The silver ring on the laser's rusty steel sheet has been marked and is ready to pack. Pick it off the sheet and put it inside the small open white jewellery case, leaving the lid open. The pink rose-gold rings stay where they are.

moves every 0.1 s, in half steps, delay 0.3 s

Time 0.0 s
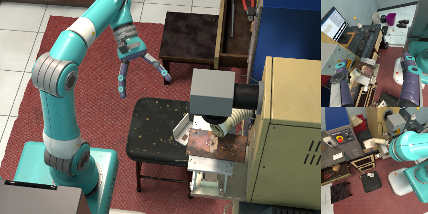C558 R474781445533556424406528481106t500437622i510562623m490562623e425748430

R500504500
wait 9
R500506500
R500512500e500510500
R502522500e500522500
R502534498e500534500
R500544498e500540498
R500552500e500544500
R500560500e500544500
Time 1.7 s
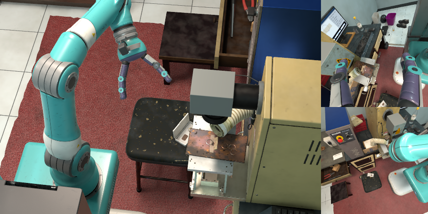C558 R474783445533556424406528481106t500437622i510562623m490562623e425750430

R500556500e500544500
R500548500e500544498
R500546500e500544500
R502546500e500544500
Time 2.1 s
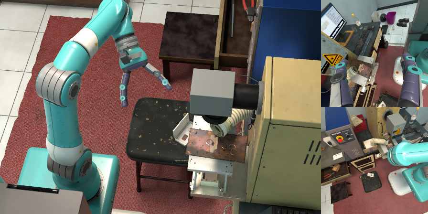C558 R474791445533556424406528481106t500437622i510562623m490562623e425759430

R502546498e500544500
R500548498e500544498
R500546500e500544498
R500546500e500544500
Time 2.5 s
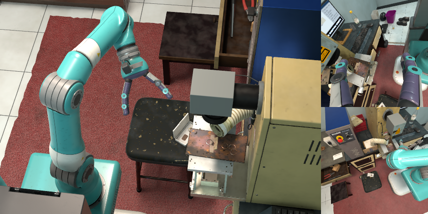C558 R474802445533556424406528481106t500437622i510562623m490562623e425768430

R500548500e500544500
R500546500e500544500
R500546500e500544500
R500546500e500544500
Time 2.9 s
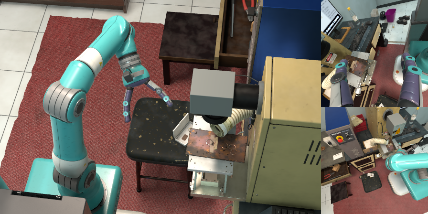C558 R474812445533556424406528481106t500437622i510562623m490562623e425777430

R500548498e500544500
R502546500e500544500
R502546500e500544500
R500546500e500544500
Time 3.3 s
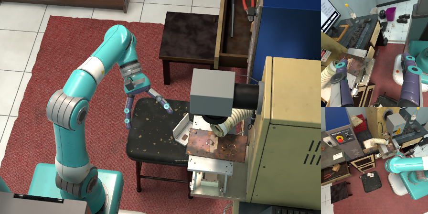C558 R474821445532556424406528481106t500437622i510562623m490562623e425787430

R500548498e500544498
R500546500e500544498
R500540500e500544500
R500530500e500540500
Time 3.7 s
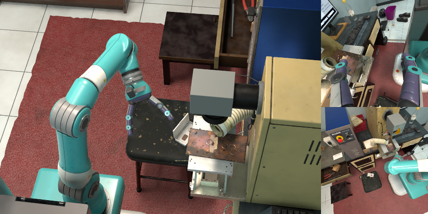C558 R474830445532556424406528481106t500437622i510562623m490562623e425796430

R500520500e500526498
hold
R500506500
hold
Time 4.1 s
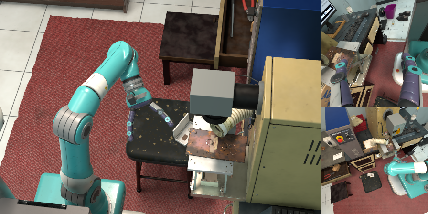C558 R474837445532556424406528481106t500437622i510562623m490562623e425805430

hold
R502504498t500501500i500499500m500499500
R504502498498494502500t500509500i500491500m500491500
R508502498498488506500t500512500i500488500m500488500
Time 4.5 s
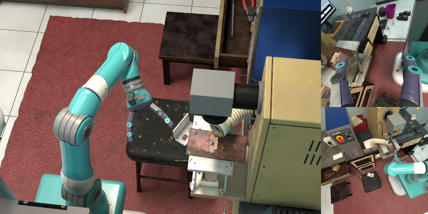C558 R474838445532556424406528481106t500437622i510562623m490562623e425806430

R510502498498482510500t500511499i500489499m500489499
R512500499495476512500t500508499i500490499m500490499
R514498499493470514500t500506500i500489496m500489496
R516496497493466516500t500506500i500488492m500488492
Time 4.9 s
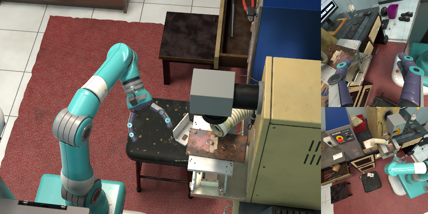C558 R475838445535556425407526475092t500446623i510552624m490552624e424806430

R516498497495466516500t500506498i500486487m500486487
R516498497495464514500t500507495i500488489m500488489
R516498499495464514500t500508492i500490494m500490494
R516498497497464514500t500509489i500491498m500491498
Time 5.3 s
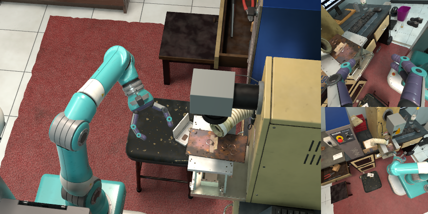C558 R478837445545557431412514455068t500455622i510537618m490537618e423805426

R516498497497464512500t500511490i500494499m500494499
R516498497498464510500t500509494
R516498497498464510500t500507498i500498500m500498500
R516500497498462510500t500506499
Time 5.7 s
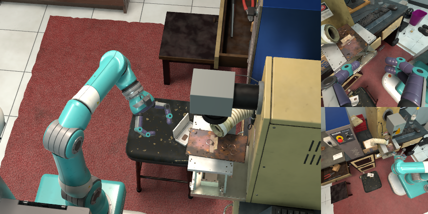C558 R482836444555560442425505434044t500466612i510524610m490524610e420805420

R516500497498462508500t500506500i500501500m500501500
R516500497498462506500t500503500i500499500m500499500
R518500497500462506500i500499500m500499500
R518502495500462506500i500499500m500499500
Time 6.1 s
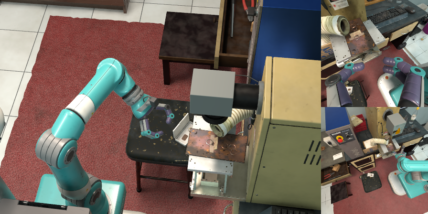C558 R485836444564564457445498416032t500475608i510522609m490522609e416805413

R518502495498462504500
R520502497498462502500
R520504497500462502500
R520506497500462500500
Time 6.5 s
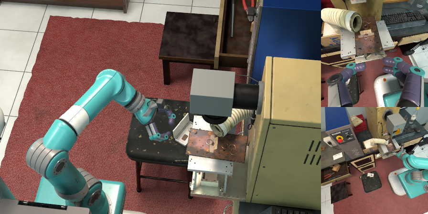C558 R489836444570566474470495405030t500477608i510521609m490521609e410806407

R522506497498460498500
R522508497498462498500
R520508497498468496500
R518506499498474496500
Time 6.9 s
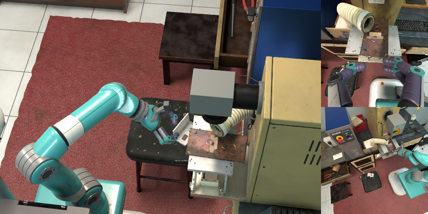C558 R494836443574567494497494400030t500477608i510521609m490521609e403808404

R514506499498480496500
R510506498500486498500
R504504500500492498500
hold
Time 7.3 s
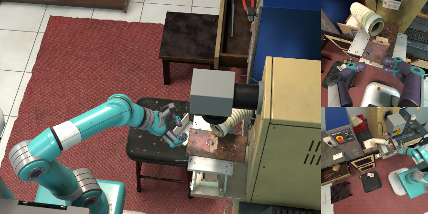C558 R498837443575565509519492402030t500477608i510521609m490521609e398809407

R500502500
hold
hold
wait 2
R500504500
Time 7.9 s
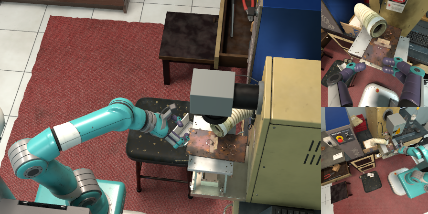C558 R499837443576564513523492403030t500477608i510521609m490521609e397809408

R500506500
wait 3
R512508503
R526514505
R540520508
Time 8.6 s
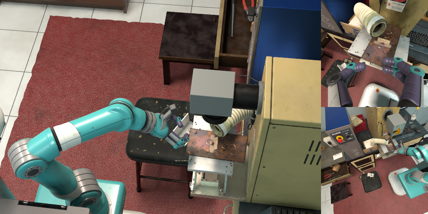C558 R499838443576564513523492403030t500477608i510521609m490521609e397809408

R546522508
R550524510
R550524510
R546524508
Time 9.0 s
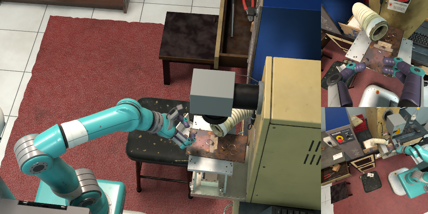C558 R505841444575565513523492403030t500477608i510521609m490521609e400807411

R540522508
R530520505
R520520503
R510516502
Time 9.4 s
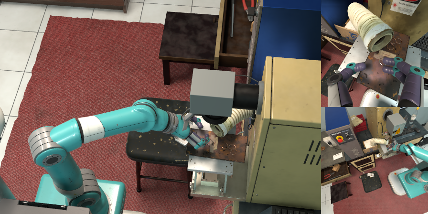C558 R515845446575565513523492403030t500477608i510521609m490521609e410805415

R504512502
hold
hold
R492504500500494502500m500501500
